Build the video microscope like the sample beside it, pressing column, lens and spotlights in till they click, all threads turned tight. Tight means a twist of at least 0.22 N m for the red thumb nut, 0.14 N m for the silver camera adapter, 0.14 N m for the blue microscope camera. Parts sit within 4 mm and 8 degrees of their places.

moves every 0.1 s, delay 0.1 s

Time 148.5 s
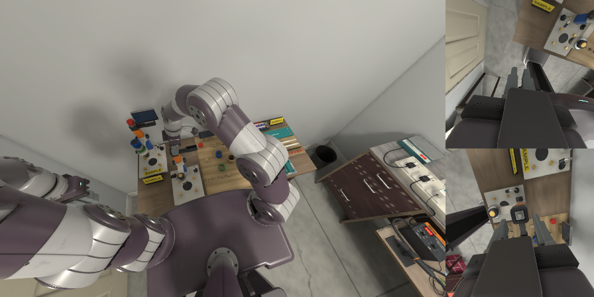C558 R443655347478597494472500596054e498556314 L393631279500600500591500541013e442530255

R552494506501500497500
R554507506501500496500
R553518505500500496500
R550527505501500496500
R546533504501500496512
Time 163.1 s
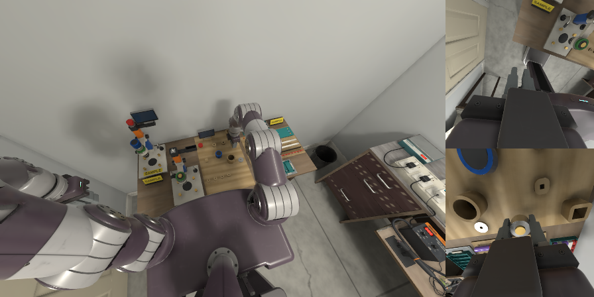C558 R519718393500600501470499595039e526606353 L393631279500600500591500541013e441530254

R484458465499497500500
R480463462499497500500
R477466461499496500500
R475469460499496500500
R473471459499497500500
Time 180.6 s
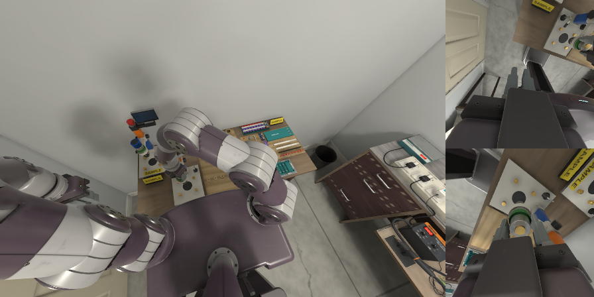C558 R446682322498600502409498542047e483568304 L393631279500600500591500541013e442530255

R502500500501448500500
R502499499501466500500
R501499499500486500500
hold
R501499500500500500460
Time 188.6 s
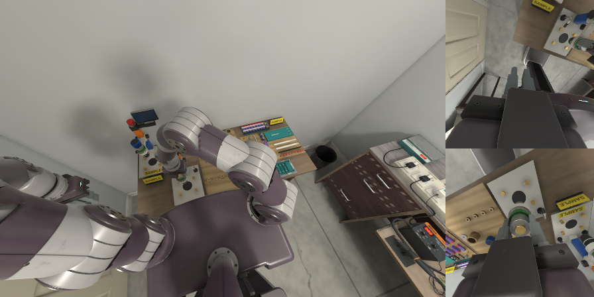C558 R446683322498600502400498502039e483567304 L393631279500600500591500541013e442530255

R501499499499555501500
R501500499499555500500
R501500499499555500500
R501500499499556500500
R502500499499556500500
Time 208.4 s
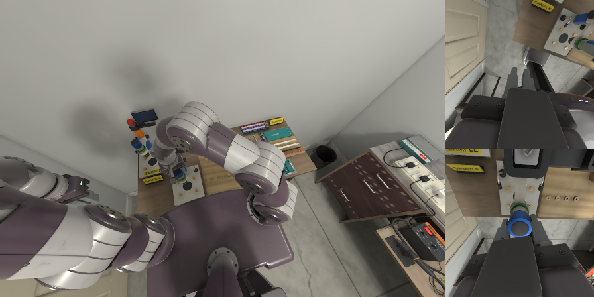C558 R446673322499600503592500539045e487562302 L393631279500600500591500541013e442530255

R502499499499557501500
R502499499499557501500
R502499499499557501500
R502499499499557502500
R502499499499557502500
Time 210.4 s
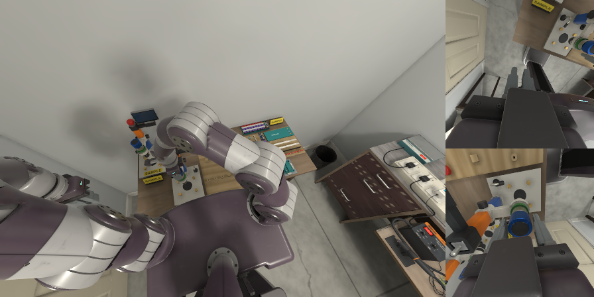C558 R446673322499600502541502409054e487562302 L393631279500600500591500541013e442530255

R502500499500443499500
R502499499500443499500
R501499500500443499500
R501499500500443499500
R501499500500443499500
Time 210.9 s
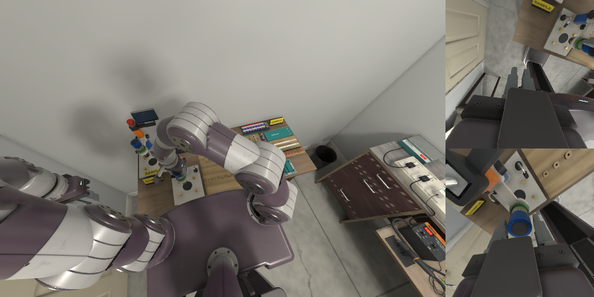C558 R446673322499600502599501489054e487562302 L393631279500600500591500541013e442530255

R501499500500443499500
R501499499500443499500
R502499499500443499500
R502499500500443499500
R501500500500444499500
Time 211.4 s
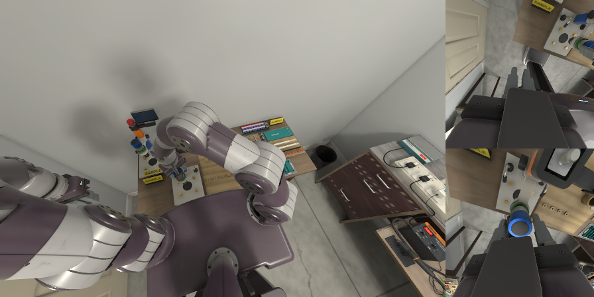C558 R446673322499600502560499580054e487562302 L393631279500600500591500541013e442530255

R501500500500444499500
R501499499500443499500
R502499499500443499500
R502499499500443499500
R501500500500443499500
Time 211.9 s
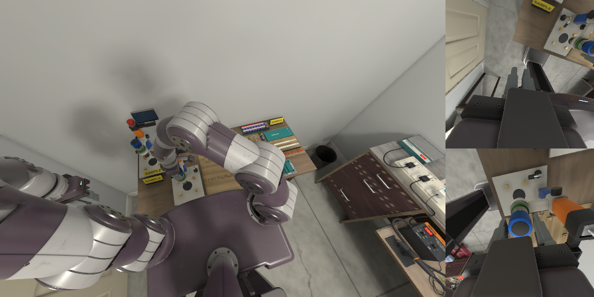C558 R446673322499600502462498592054e487562302 L393631279500600500591500541013e442530255

R501500500500443500500
R501499500500443500500
R502499500501443499500
R501499499501443499500
R501499499500443499500
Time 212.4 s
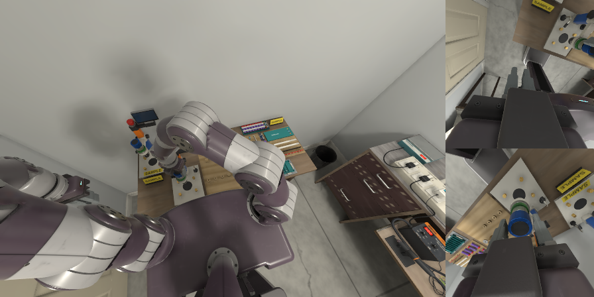C558 R446673322499600502401499514054e487562302 L393631279500600500591500541013e442530255

R501499499500444499500
R502500500500460500500
R502500500500482500500
R501499500
R501499499500500500460
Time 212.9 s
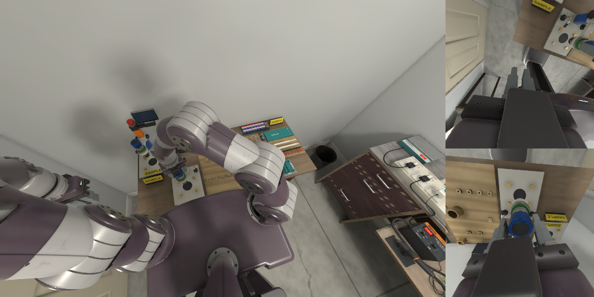C558 R446673322499600502414500449054e487562302 L393631279500600500591500541013e442530255

R501499499500500500460
R501499500500500500490
R501499500500500500490
R501499500500501501490
R501499500500517501500
R501500500500539501500
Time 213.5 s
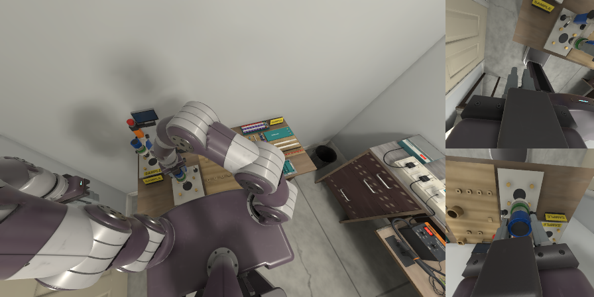C558 R446673322499600502413500451045e487562302 L393631279500600500591500541013e442530255

R501500499500553501500
R501499500500556501500
R502499500500557501500
R502499500500557501500
R502500500500557501500
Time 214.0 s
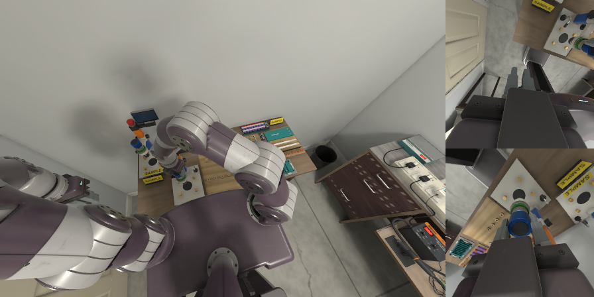C558 R446673322499600502410498544045e487562302 L393631279500600500591500541013e442530255

R501499500500557501500
R502499500500557500500
R502499500500557500500
R502500499500557500500
R502500499500557500500
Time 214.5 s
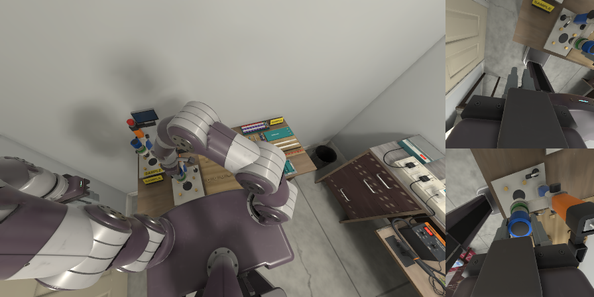C558 R446673322498600502492498600045e488562302 L393631279500600500591500541013e442530255

R502499500500557500500
R502499500499557500500
R502500499499557500500
R502500499500557500500
R502500499499557501500
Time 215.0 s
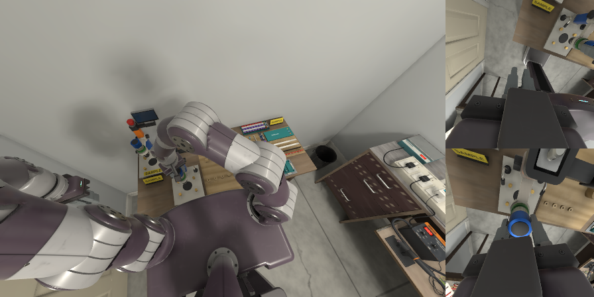C558 R446673322498600503582500558045e488562302 L393631279500600500591500541013e442530255

R502499499499557501500
R502500499499557501500
R502500499499557501500
R502499499499557501500
R502499499499557501500
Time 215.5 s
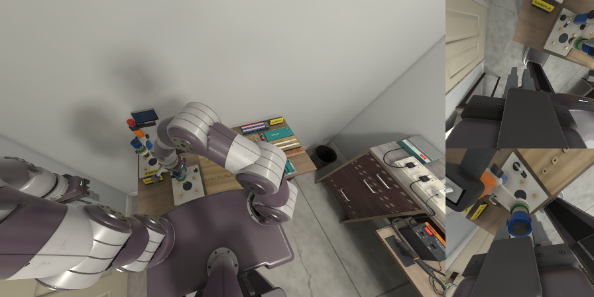C558 R446673322498600503591503459045e488562302 L393631279500600500591500541013e442530255

R501500499499557501500
R501500499499557501500
R501500499499557501500
R501499499499556501500
R501499499499540501500
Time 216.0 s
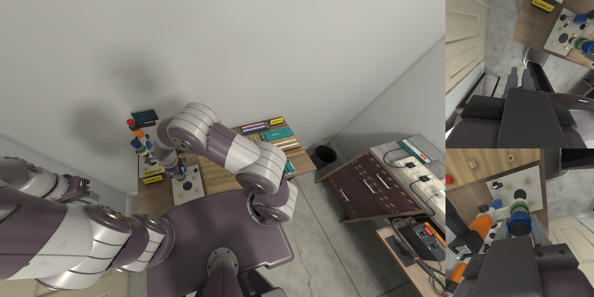C558 R446673322499600503511503401045e487562302 L393631279500600500591500541013e442530255

R501499499499518501500
hold
hold
R501499499500500500510
R501499499500500500509
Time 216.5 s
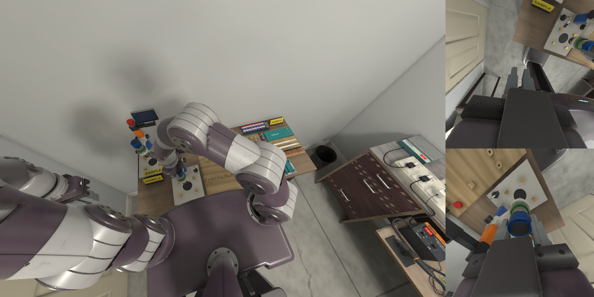C558 R446673322499600502485502401045e487562302 L393631279500600500591500541013e442530255

hold
R502500500
R502500500499493500500
R501499500500473500500
R501499500500453500500
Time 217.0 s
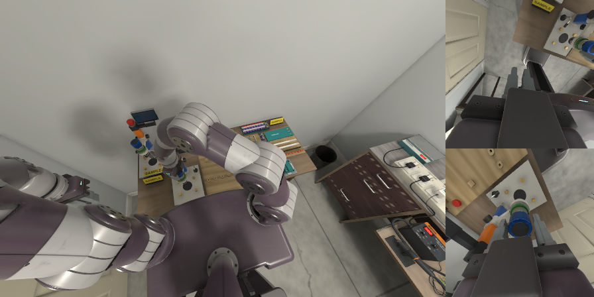C558 R446673322499600502493502400054e487562302 L393631279500600500591500541013e442530255

R501499499500444499500
R501499499500443499500
R501499499500443499500
R502500500500443499500
R502500500500443499500
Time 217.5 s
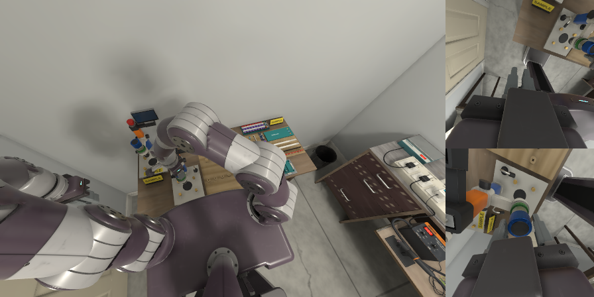C558 R446673322499600502581502441054e487562302 L393631279500600500591500541013e442530255

R501499500500443499500
R501499500500443499500
R501499499500443499500
R501499499500444499500
R501499499500444499500
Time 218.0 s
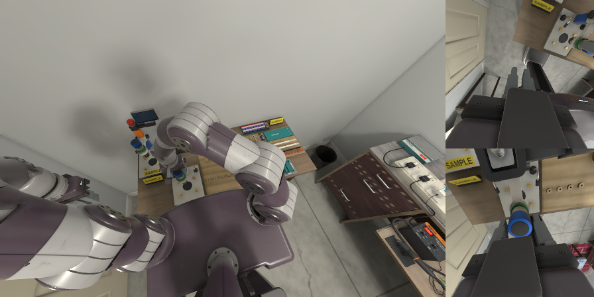C558 R446673322499600502592500539054e487562302 L393631279500600500591500541013e442530255

R502500500500443499500
R502500500500443499500
R501499500500443499500
R501499500500443499500
R501499499501443500500
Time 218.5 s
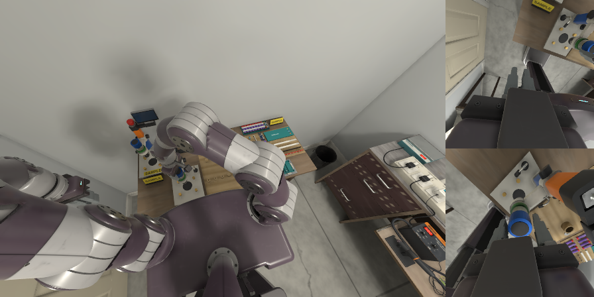C558 R446673322499600502513498599054e487562302 L393631279500600500591500541013e442530255

R501499499501443500500
R501499499500443499500
R501499500500443499500
R501499500500443499500
R502499500501443499500
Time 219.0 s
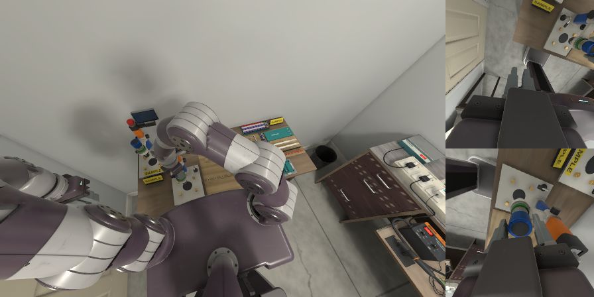C558 R446673322499600502421498561054e487562302 L393631279500600500591500541013e442530255

R502500500501443499500
R501500499500443499500
R501499499500443499500
R501499500500450499500
R501499500500471500500
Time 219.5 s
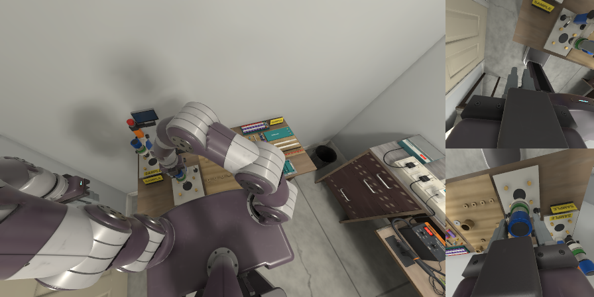C558 R446673322499600502407500464054e487562302 L393631279500600500591500541013e442530255

hold
hold
R502499499500500500460
R502499499500500500460
R501500500500500500490
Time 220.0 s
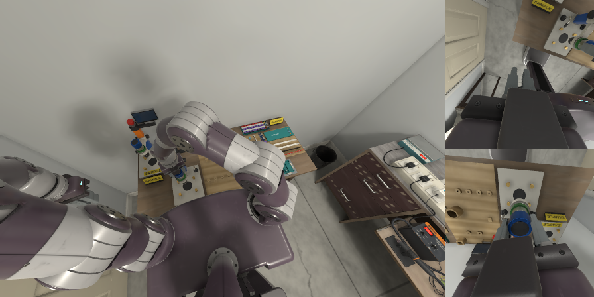C558 R446673322499600502414500449045e487562302 L393631279500600500591500541013e442530255

R501499500500500500490
R502499500500507500490
R502500500500526501500
R501500499500544501500
R501500499500552501500
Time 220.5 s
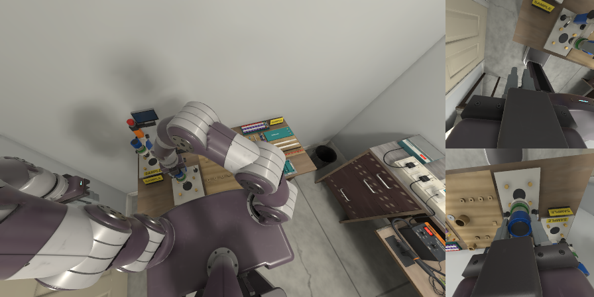C558 R446673322498600502404499471045e487562302 L393631279500600500591500541013e442530255

R501499500500554501500
R502499500500554501500
R502500500500554501500
R502500500500554500500
R502499500500554500500
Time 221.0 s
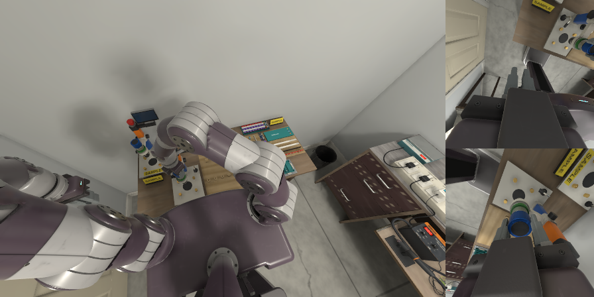C558 R446673322498600502423497564045e488562302 L393631279500600500591500541013e442530255

R502499500500553501500
R502500499500553500500
R502500499500554500500
R502500499500554501500
R502499500499554501500
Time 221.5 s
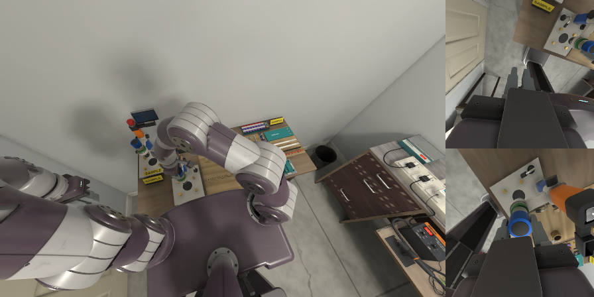C558 R446673322498600503510498599045e488562302 L393631279500600500591500541013e442530255

R502499500499554500500
R502500499499554500500
R502500499500553501500
R502500499499554501500
R502500499499554501500
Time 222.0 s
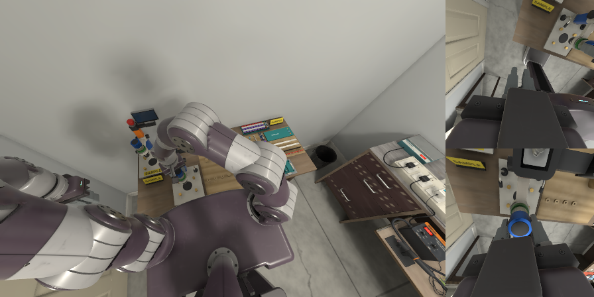C558 R446673322498600503588500548045e488562302 L393631279500600500591500541013e442530255

R502500499499554501500
R501500499499554501500
R501500499499554501500
R501500499499553501500
R502499499499553501500
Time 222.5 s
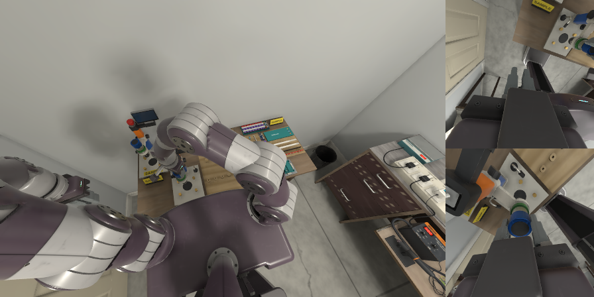C558 R446673322499600503588502453045e487562302 L393631279500600500591500541013e442530255

R502499499499550501500
R501500499499537501500
R501500499500525501500
R502500499500520500500
R502499500499518500500
